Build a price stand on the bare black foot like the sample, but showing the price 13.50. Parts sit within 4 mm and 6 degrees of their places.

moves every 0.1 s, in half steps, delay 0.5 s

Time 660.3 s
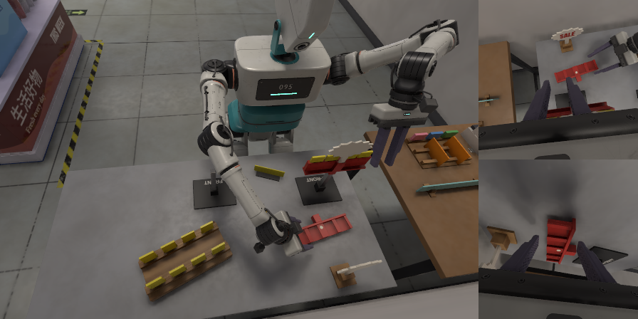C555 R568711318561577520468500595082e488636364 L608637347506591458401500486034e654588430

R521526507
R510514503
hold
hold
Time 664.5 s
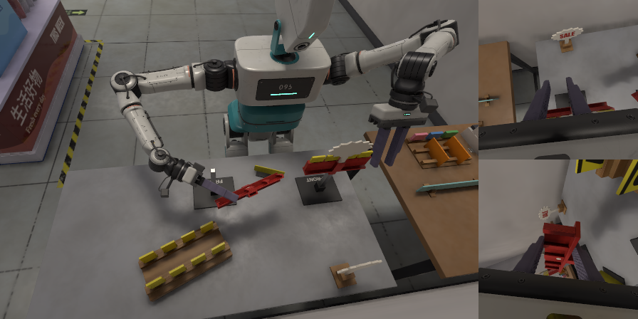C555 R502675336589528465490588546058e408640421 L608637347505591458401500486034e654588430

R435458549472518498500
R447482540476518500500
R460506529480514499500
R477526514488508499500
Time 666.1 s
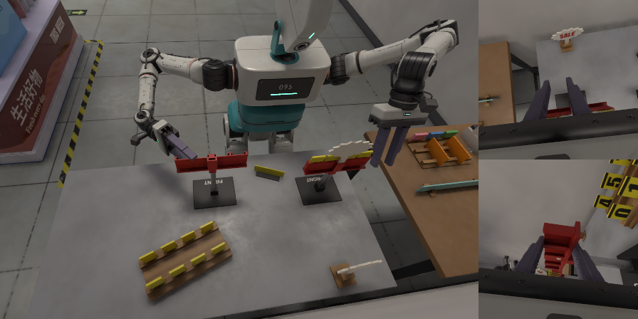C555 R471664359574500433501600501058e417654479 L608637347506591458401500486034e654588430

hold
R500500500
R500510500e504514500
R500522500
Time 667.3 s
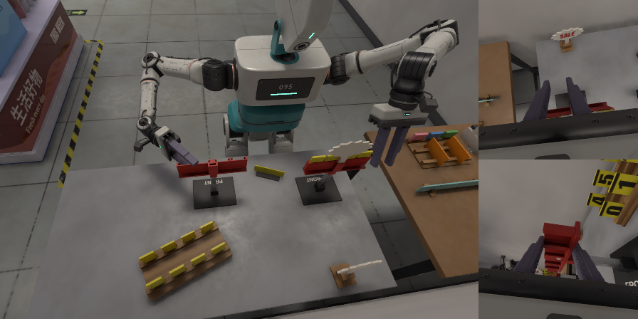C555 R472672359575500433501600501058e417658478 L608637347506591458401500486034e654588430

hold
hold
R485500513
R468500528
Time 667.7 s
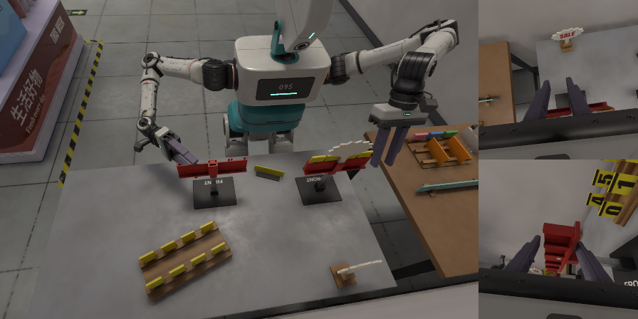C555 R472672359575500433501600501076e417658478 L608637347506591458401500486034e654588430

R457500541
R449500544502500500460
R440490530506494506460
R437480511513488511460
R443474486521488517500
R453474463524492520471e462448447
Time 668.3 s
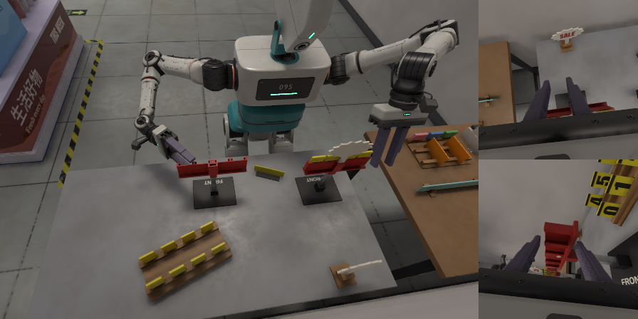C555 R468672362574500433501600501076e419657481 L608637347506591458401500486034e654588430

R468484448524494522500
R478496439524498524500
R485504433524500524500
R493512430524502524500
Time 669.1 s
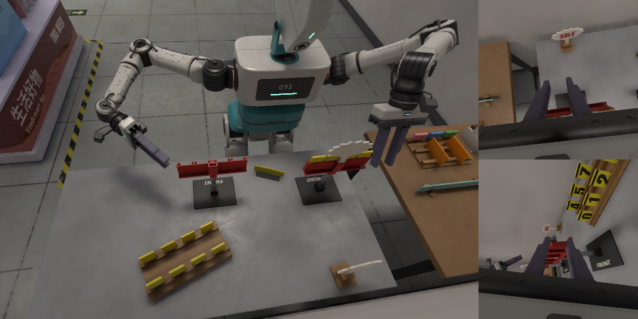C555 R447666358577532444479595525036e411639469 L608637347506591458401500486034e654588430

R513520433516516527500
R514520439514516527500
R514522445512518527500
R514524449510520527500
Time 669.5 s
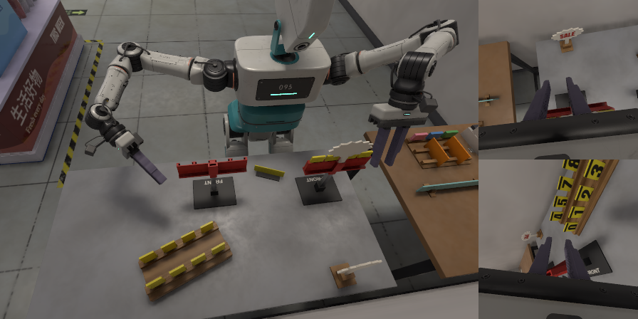C555 R447669343567555450462583541028e407633451 L608637347506591458401500486034e654588430

R515522455510520527500
R511516461508520525500
R508510469503516520500e514508449
R507506479501510514500
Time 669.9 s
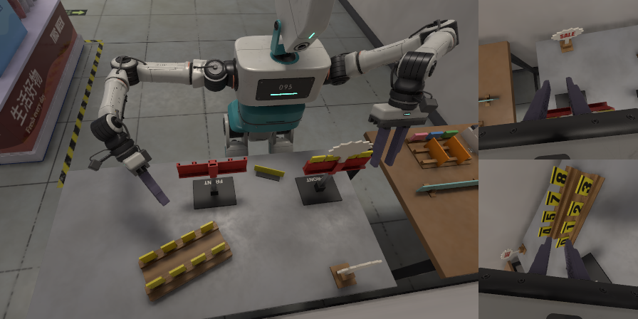C555 R450674328549574453451567556028e406636433 L608637347506591458401500486034e654588430

R503502490500506506500
hold
hold
hold
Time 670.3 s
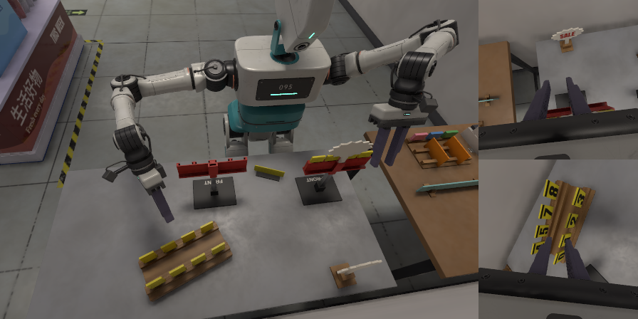C555 R453678318526585454448552568028e410641416 L608637347506591458401500486034e654588430

R500496500 L500496500
R500484500e500482502 L500482500e500484500
R500466500e500464502 L500466500e500466500
R500454502e500456500 L500454500e500458500
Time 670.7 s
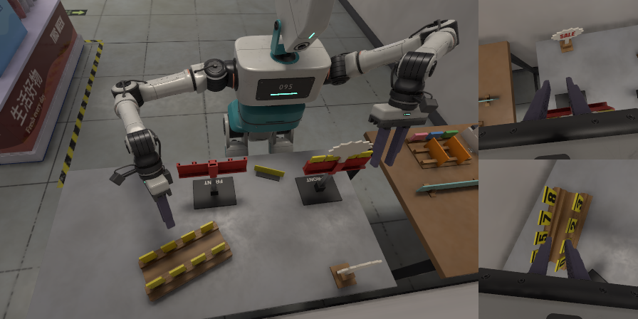C555 R454679315518587453449549571028e411642412 L608637347506591458401500486034e654588430

R500452502e500460498 L500452500e498458500
R500456500e500462498 L500454500e498460500
R500466500e500462500 L500464500e502462500
R500480500e498468504 L500480500e504470500
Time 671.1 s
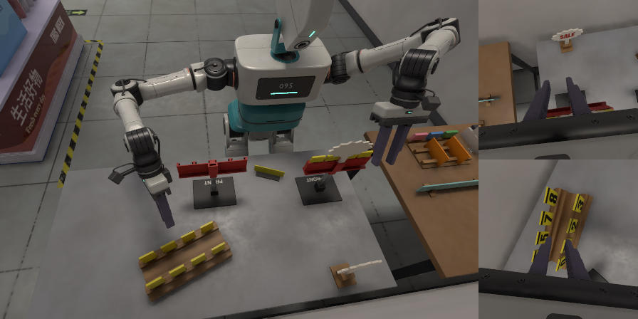C555 R454676315518586453449549571028e411640412 L608634347506591458401500486034e654586430

hold
hold
hold
hold
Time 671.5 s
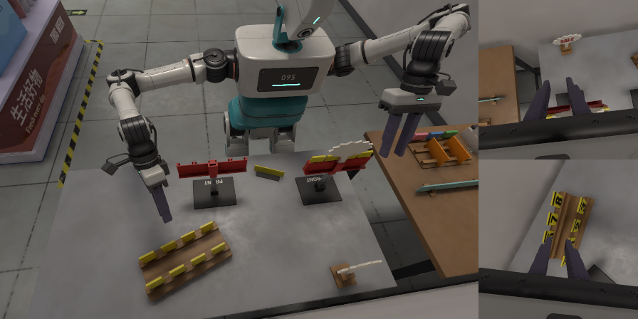C555 R454666315518587453449549571028e411631412 L608624347506591458401500486034e653577430

R502500498500500502500
R513510489506500506500
R526520476513502509500
R541532461517504515500
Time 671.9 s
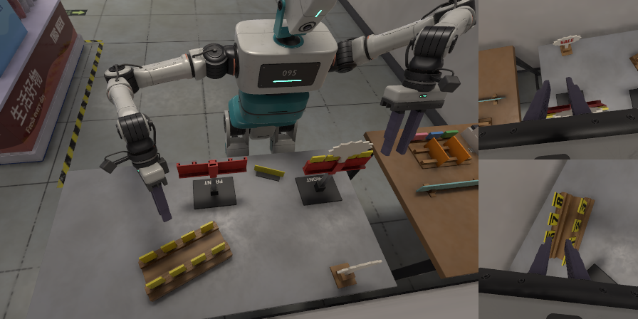C555 R454665315518587453449549571028e411627412 L608622347506591458401500486034e654573430

R555540450522506521500
R564542447522508524500
R568542449520510527500
R567542455520512529500
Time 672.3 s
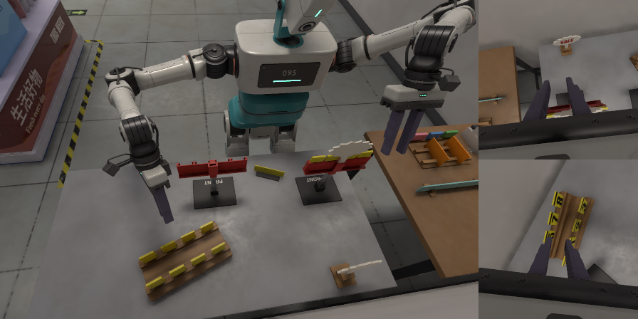C555 R456666313516588456448545572028e413628409 L608622347506591458401500486034e654573430

R559544462518512529500
R540548473514510523500
R519554485511506517500
R499552492507504510500
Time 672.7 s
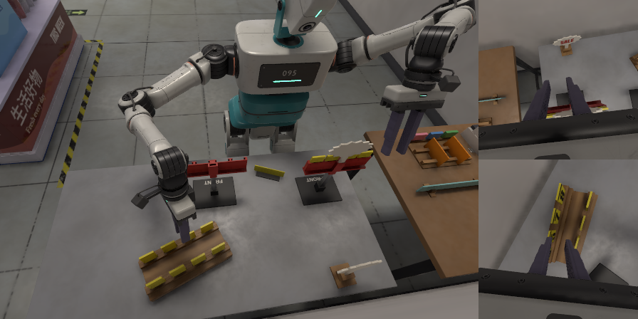C555 R469675303500596471446524581028e428630387 L608622347506591458401500486034e654573430

R494542494
R494522496
hold
R500500500
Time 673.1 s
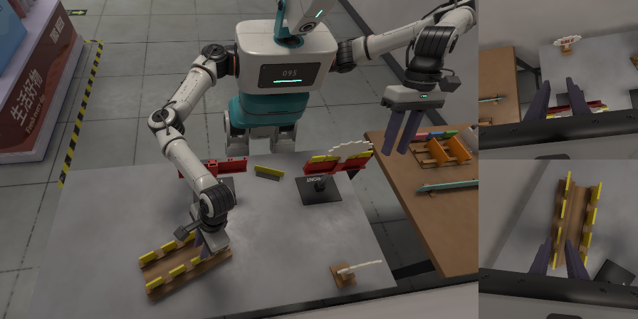C555 R480685296480597485450503587028e452630370 L608622347506591458401500486034e654573430

hold
R500502500
R494516498500500498500
R490532499
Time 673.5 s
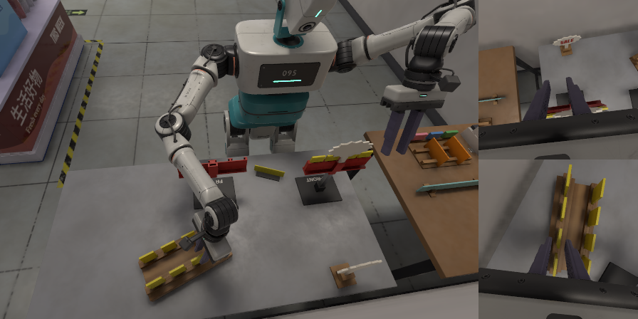C555 R479693295477596487451500587028e457633368 L608622347506591458401500486034e654573430

R488538499
R492534497
R496520496
hold
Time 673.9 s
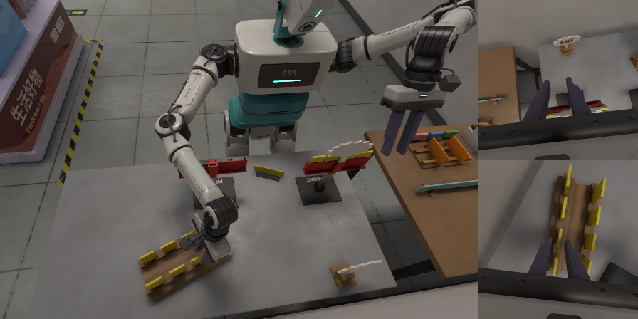C555 R479693295477596487451500587028e457633369 L608622347506591458401500486034e654573430

R500500500
R500500500500502500472
hold
hold
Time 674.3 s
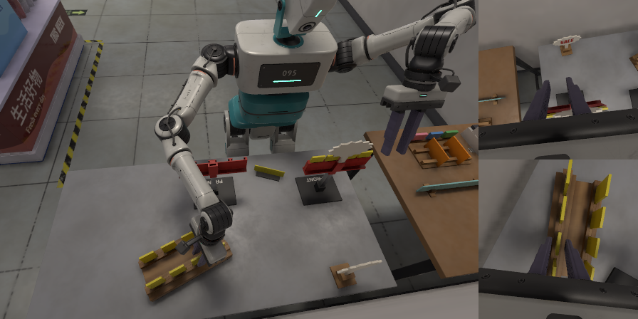C555 R477701294478597487451500587028e456636369 L608622347506591458401500486034e654573430

hold
hold
hold
hold
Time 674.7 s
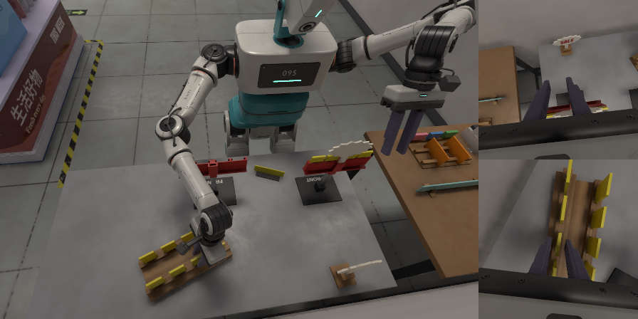C555 R477701294478597487452500588028e456637369 L608622347506591458401500486034e654573430

hold
R500480500
R500458500
R498438504498500496500
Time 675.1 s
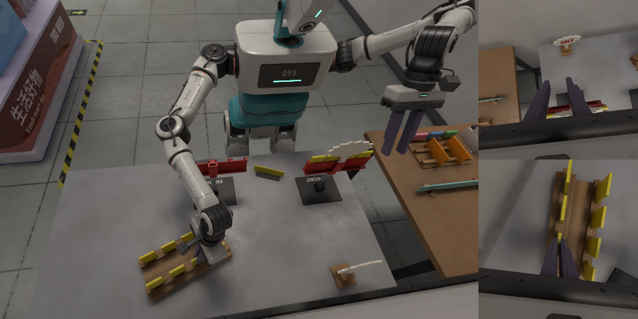C555 R477701294478597487452500588005e457637369 L608622347506591458401500486034e654573430

R495426512496502494500
R486422531496506498500
R482424549498510502500
R487430567500512502500e454474523
R494436577502512500500e452460526
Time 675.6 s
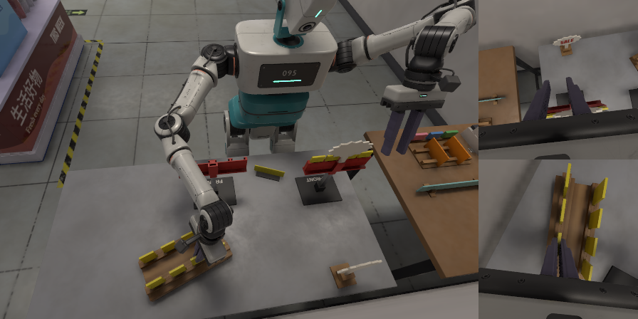C555 R477695294478597487452501588005e456635369 L608622347506591458401500486034e654573430

R500440582504510500500e456446527 Le502498500
R506440584504510500500e466438527
R506442584504512498500e468438530
R504442584506512498500e472440532
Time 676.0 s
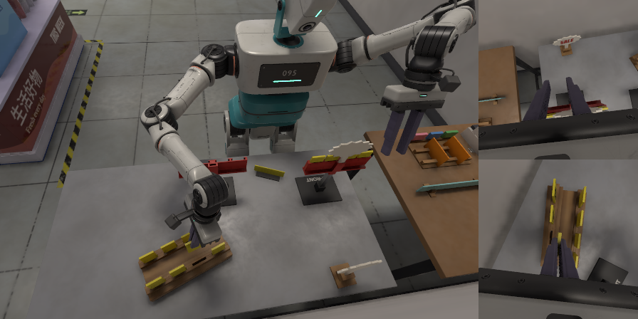C555 R474678302478596485456505590005e448629372 L608622347506591458401500486034e654573430

R504444586506512498500e476440534
R504446586504512500500e479438538
R504446586504512500500e481438541
R504446586504512500500e485438543
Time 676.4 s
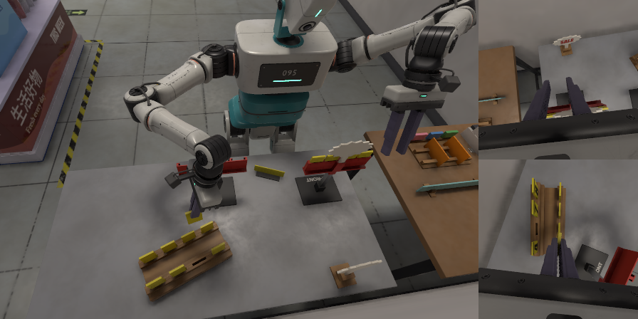C555 R474664320477596487463504593005e438618379 L608622347506591458401500486034e654573430

R504448588504514500500e489440545
R506454586504516500500e491444547
R505486568504514502500e494462534
R503518548504510502500e496480522
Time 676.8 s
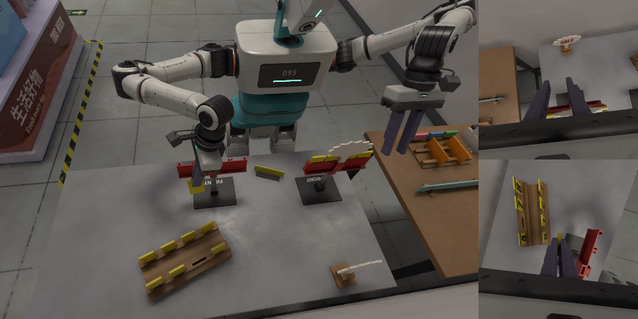C555 R475652339477597490472503596005e431605387 L608622347506591458401500486034e654573430

R502534524504506502500e497488514
R500534506e499490508
R502520500e500494504 L500500500
hold
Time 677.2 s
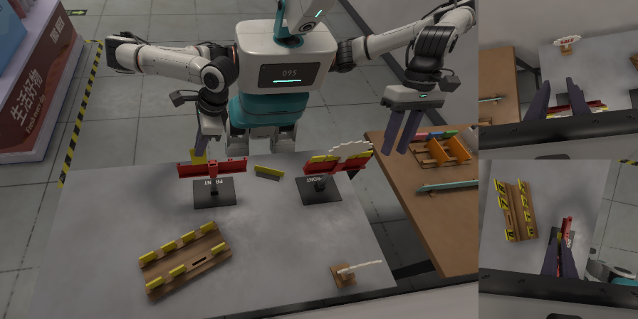C555 R476642357476597494481502598005e428593397 L608622347506591458401500486034e654573430

R500500500
hold
R500502500
R502506500
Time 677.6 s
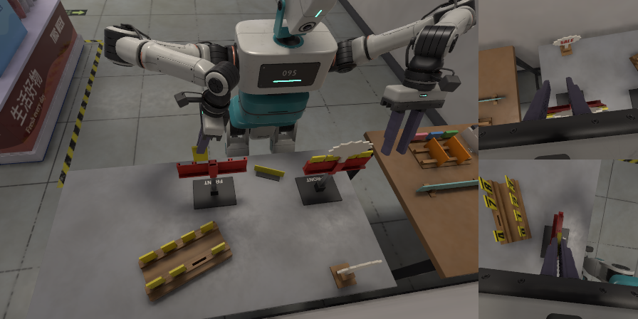C555 R476648362474597497485499599005e428589400 L608622347506591458401500486034e654573430

R504512502498502498500
R504516502
R502516500
hold
R500502500
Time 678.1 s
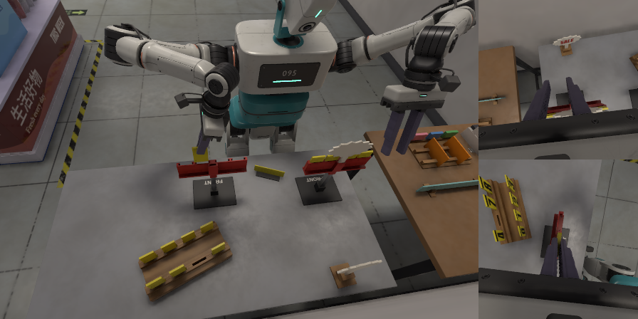C555 R476649362475597497485500599005e428589401 L608622347506591458401500486034e654574430

R500500500
hold
R500502500
R500512500
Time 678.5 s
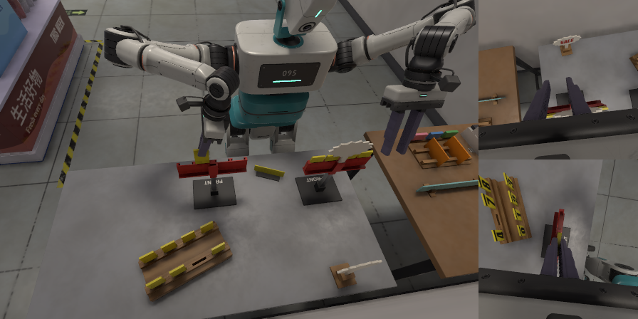C555 R477652362475597496486501599005e427590400 L608622347506591458401500486034e654574430

R500526500
R500536500
R500538500
R500530500
R500522500500500500519
R500514500
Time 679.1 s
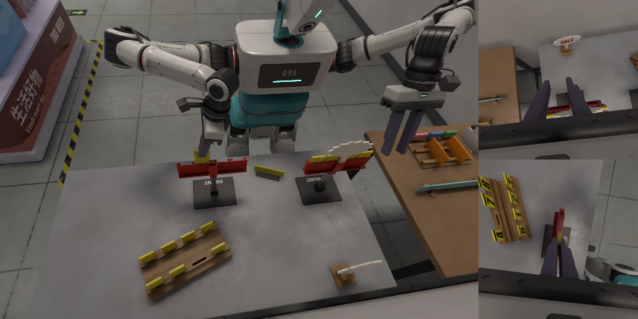C555 R477653362475597496486501599005e427591400 L608622347506591458401500486034e654574430

R500506500
hold
hold
hold
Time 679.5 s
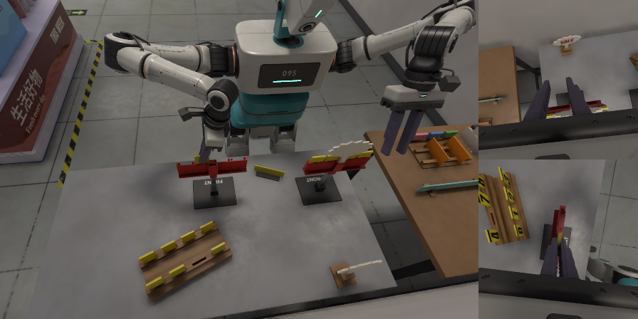C555 R477661362475597496486501599005e426593399 L608622347506591458401500486034e654574430

hold
hold
hold
R506480500
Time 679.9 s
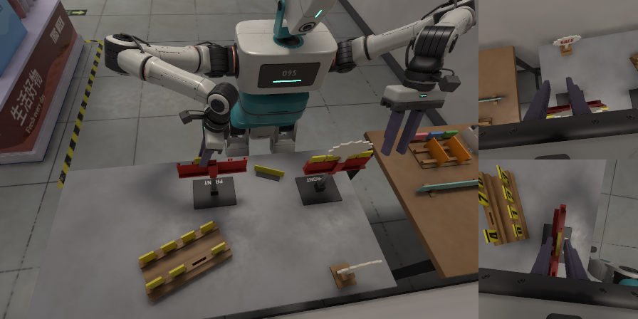C555 R477663362475597496486500599024e426594398 L608622347506591458401500486034e654574430

R512458501500500500504
R514440495500498500500e514470503
R509438481500494498500e514472503
R491474453500490496500e504496498
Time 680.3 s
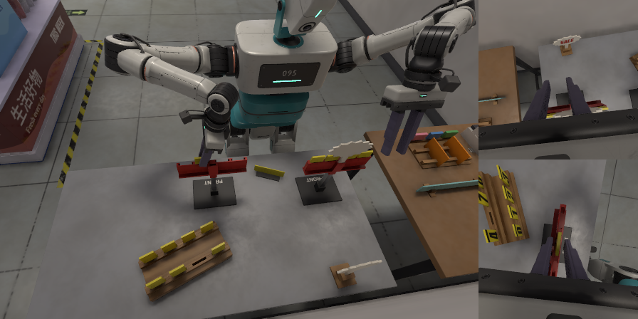C555 R477663362475597496486500599024e426594398 L608622347506591458401500486034e654574430

R469514426500486496500
R456536415502486498500
R452542417502488500500
R450544419502488500500
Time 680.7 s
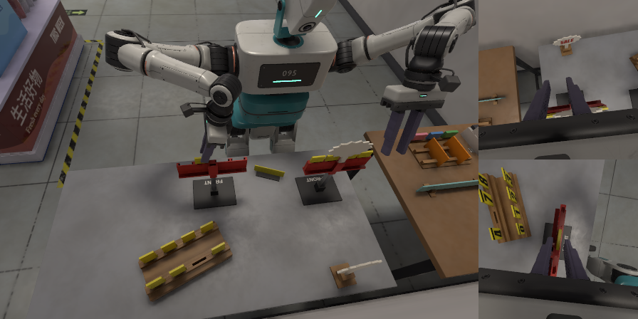C555 R479654361475597496485501599024e428590399 L608622347506591458401500486034e654573430

R448546422500488500500
R446548422498488500500
R446550424498488500500e507518481
R448552426498488502500
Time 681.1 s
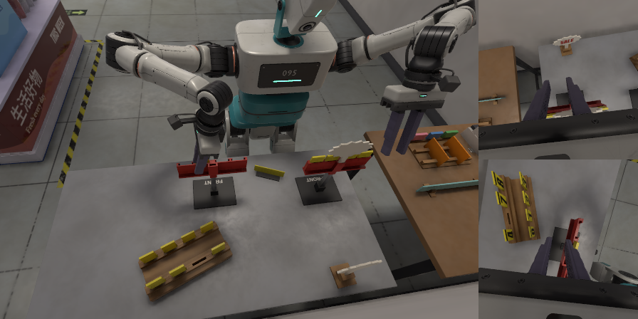C555 R473654347479598495476500597028e428592397 L608622347506591458401500486034e654573430

R448554426496488502500
R447556428496488502500
R447558428496490502500
R447560430496488502500
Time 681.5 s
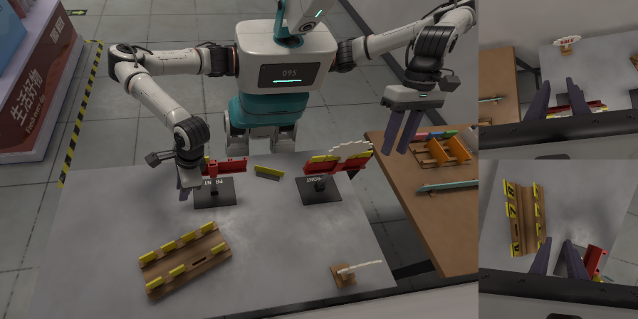C555 R462664330479598494468499595028e429598392 L608622347506591458401500486034e654573430

R449562434494488504500
R460566449494490502500
R472568468496494502500
R481558483
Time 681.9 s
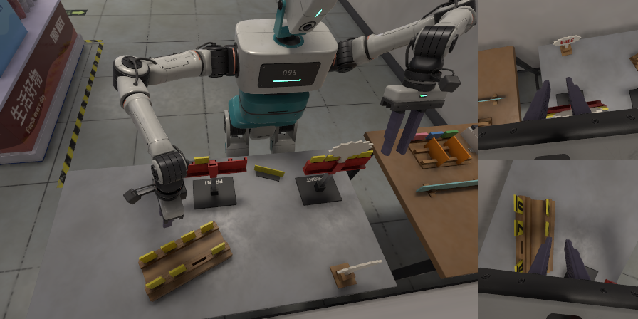C555 R451676314479598492460499592028e432603387 L608622347506591458401500486034e654573430

R489542491
R496522496
hold
hold
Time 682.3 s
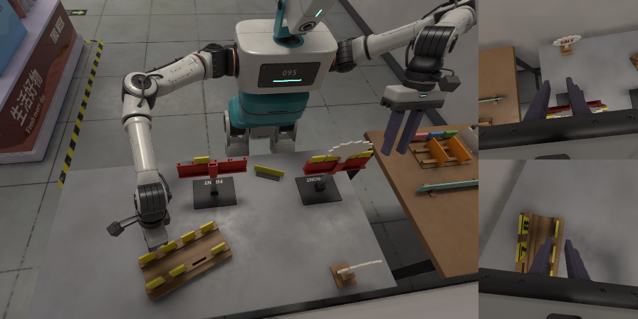C555 R440689301478597489453500588028e437611380 L608622347506591458401500486034e654573430

hold
R496516496
R489532493
R489538493
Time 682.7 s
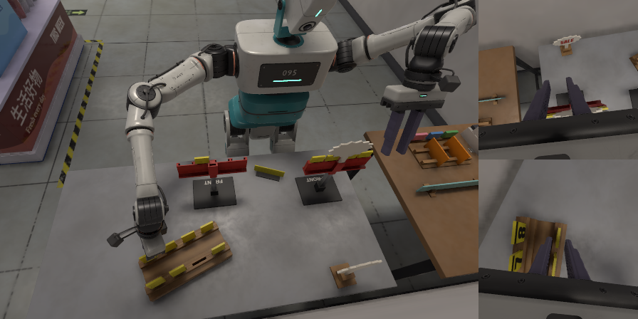C555 R437699298478597488452500588028e439616378 L608622347506591458401500486034e654573430

R492532495
R496518498
R500506500
hold
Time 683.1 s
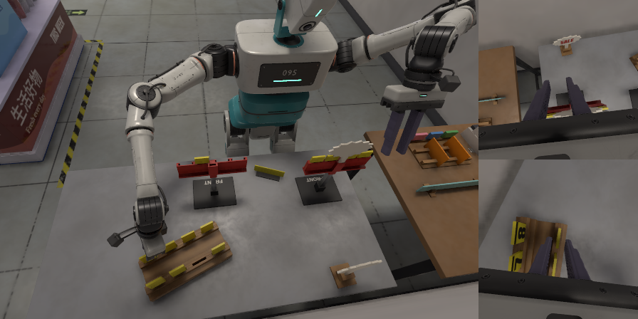C555 R437700298478597487452500588028e439616378 L608622347506591458401500486034e654573430

R500500500500498500472
hold
R500500500500500500500
hold
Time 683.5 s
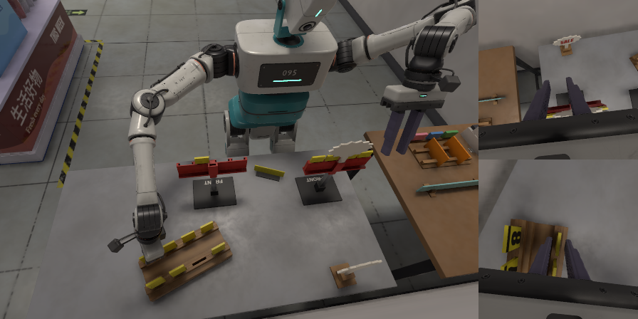C555 R435707297478597488452500588028e440620377 L608622347506591458401500486034e654573430

hold
hold
hold
hold
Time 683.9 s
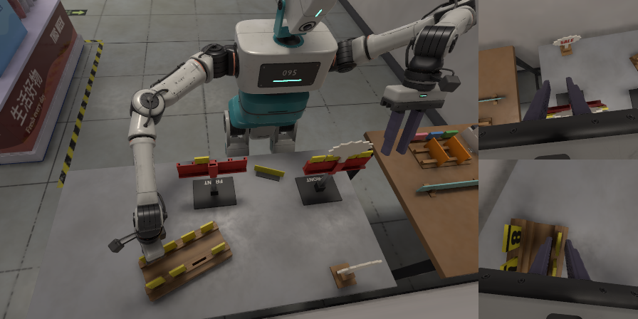C555 R435707297478597487451500587028e440620377 L608622347506591458401500486034e654573430

R500480500
R500456500
R498436504500502500500
R497424510502504502500e495458510
R504416524502510504500
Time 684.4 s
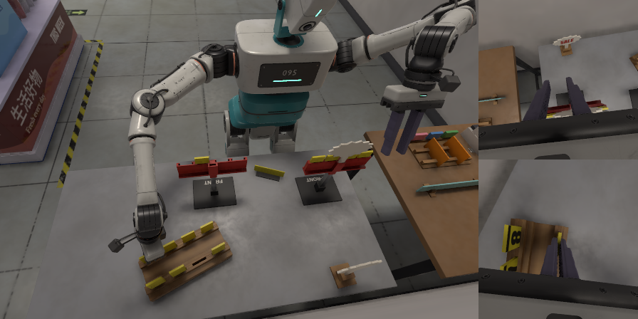C555 R435707297478597487451500587005e440620377 L608622347506591458401500486034e654573430

R519416539504514504500
R536426552504514502500
R552436554504512500500
R562444556506510500500
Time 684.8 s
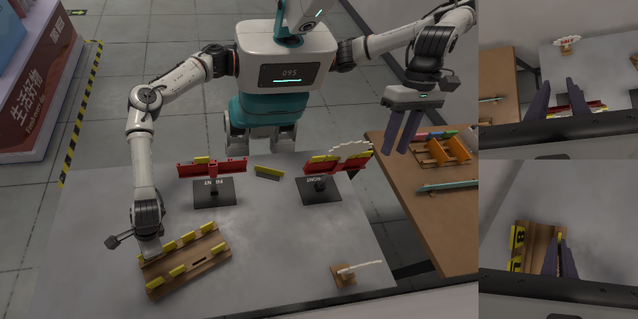C555 R435699297478597487452500588005e439616378 L608622347506591458401500486034e654573430

R568448557506508498500
R568450559504508498500
R565450562504510498500
R565448562502510498500e503468514
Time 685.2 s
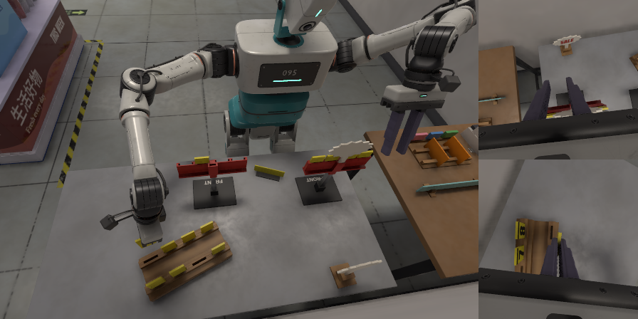C555 R439681305475596491459498591005e435606383 L608622347506591458401500486034e654573430

R565448563502508498500e505464516
R565450563500508498500
R565450562500510498500
R565452563500508498500
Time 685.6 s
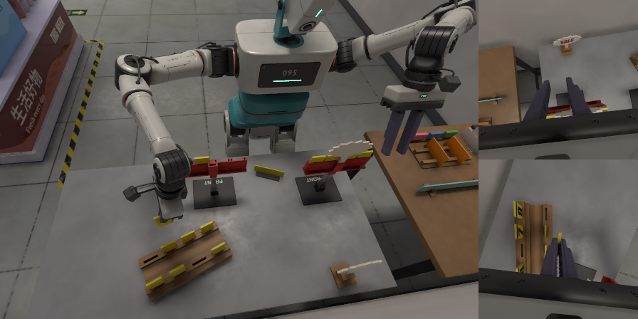C555 R453669317475597495465496594005e434600387 L608622347506591458401500486034e654573430

R565452565500508500500
R561454568500508500500
R559454568500508498500
R557458572500508498500e521460515
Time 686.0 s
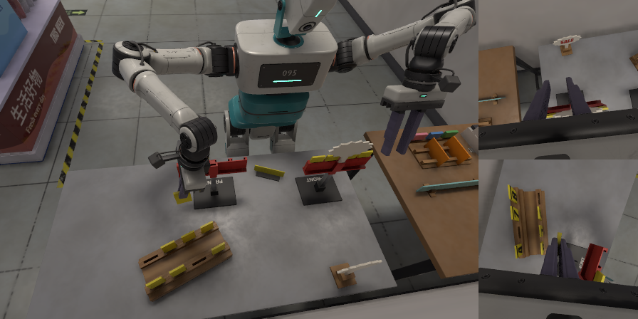C555 R467657331475597496472497596005e434593391 L608622347506591458401500486034e654573430

R554470574500510500500e526448524
R541500563500510500500e519462519
R527528544500506500500
R514540523502504500500
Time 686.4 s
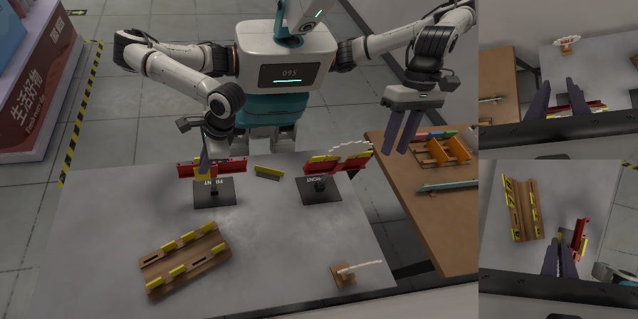C555 R480646346475597496478498597005e437586393 L608622347506591458401500486034e654573430

R505536508
R502522500
hold
R500500500
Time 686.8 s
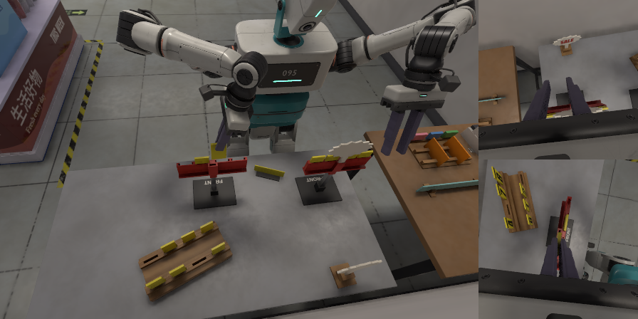C555 R491641361474597496484500599005e441577397 L608622347506591458401500486034e654573430

hold
R500500500
R502506502500498498500
R502514502
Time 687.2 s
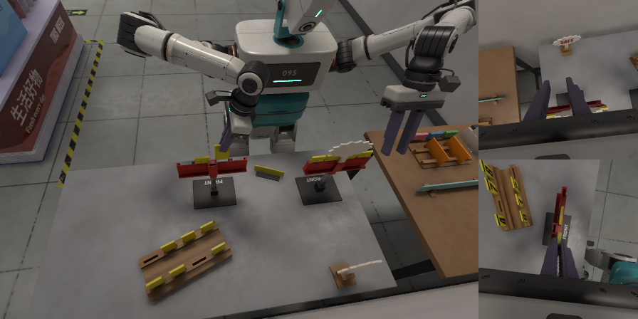C555 R493648364474597497486499599005e441578395 L608622347506591458401500486034e654573430

R500518500
R500516500
R500510500
hold
hold
